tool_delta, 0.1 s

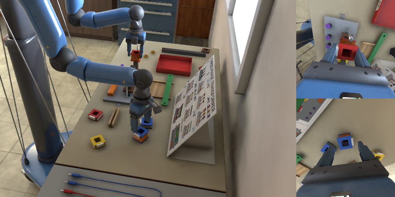R 2 804 879, 0 100 0, -60 0 -80, 75. L -38 736 1350, -1 100 0, 99 1 -17, 55. Base. Camera 1672, 2 61 79, 100 -4 0

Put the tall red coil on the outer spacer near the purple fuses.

R500500500 L500500508500500500490 B500500500
